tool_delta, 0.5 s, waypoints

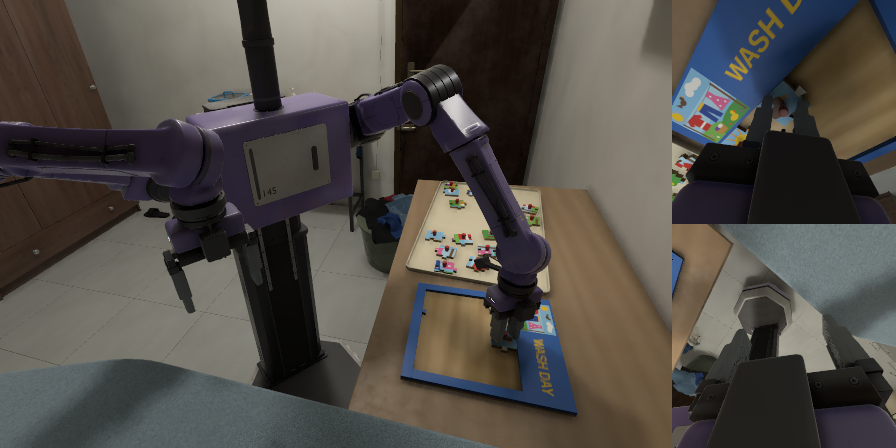R -196 354 439, 0 100 0, -84 0 -54, 94. L 316 621 566, 0 100 0, -96 0 -26, 30. Base. Camera 649, -3 50 86, 100 7 0

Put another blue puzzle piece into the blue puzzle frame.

R500499500 L491491474500500486500 B500500500
